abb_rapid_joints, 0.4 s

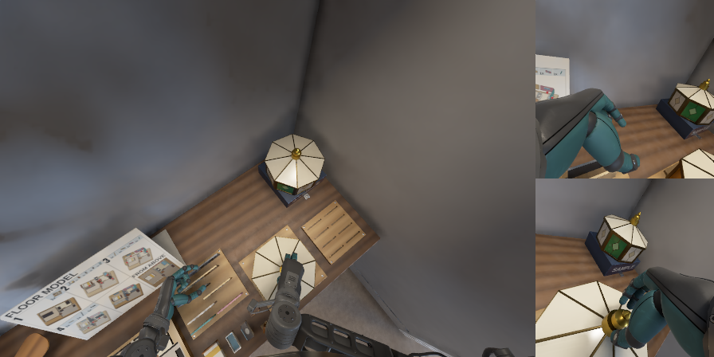R joints -23 22 -62 119 130 90 -89, 189 -65 956, 4 -2 -100, 89 -45 5, 42, tips 15 18 125, 24 75 125, 7 76 125, -10 40 66. L joints -37 73 -48 124 98 42 2, 199 216 988, 27 -69 -67, -93 -36 0, 32, tips 15 -14 124, 15 -79 126, 6 -44 74, -10 -40 66. Torso joints 681. Base. Head -7 69. Camera 216 -7 1739, 36 -4 -93, -12 -99 0
T_ROB_R: MoveAbsJ [-22.8,21.9,-62.1,118.7,129.9,90.0,-88.9], vmax, fine, tool0;
T_ROB_R: g_MoveTo 42.5;
T_ROB_R: Set_thumb [15.0,18.1,124.7];
T_ROB_R: Set_index [23.6,75.2,124.9];
T_ROB_R: Set_middle [6.5,75.9,124.9];
T_ROB_R: Set_ring [-9.7,40.1,65.7];
T_ROB_L: MoveAbsJ [-37.1,73.0,-48.4,123.7,98.1,42.1,1.5], vmax, fine, tool0;
T_ROB_L: g_MoveTo 32.4;
T_ROB_L: Set_thumb [14.8,-14.2,124.4];
T_ROB_L: Set_index [15.1,-79.2,125.7];
T_ROB_L: Set_middle [6.3,-44.0,74.5];
T_ROB_L: Set_ring [-9.8,-40.0,65.9];
Set_torso [680.7];
Set_base [0.0,0.0,0.0];
Set_head [-6.8,68.7];

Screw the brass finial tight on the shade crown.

T_ROB_R: MoveAbsJ [-9.9,45.5,-70.2,127.5,149.7,58.2,-117.4], vmax, fine, tool0;
T_ROB_R: g_MoveTo 23.0;
T_ROB_R: Set_thumb [15.1,25.9,124.3];
T_ROB_R: Set_index [23.7,66.9,125.2];
T_ROB_R: Set_middle [6.5,67.5,125.3];
T_ROB_R: Set_ring [-9.7,40.1,65.8];
T_ROB_L: MoveAbsJ [-37.1,73.0,-48.3,123.7,98.2,42.1,1.4], vmax, fine, tool0;
T_ROB_L: Set_thumb [14.9,-13.8,124.4];
T_ROB_L: Set_index [15.2,-79.4,125.7];
T_ROB_L: Set_middle [6.3,-44.0,74.6];
T_ROB_L: Set_ring [-9.9,-39.9,65.5];
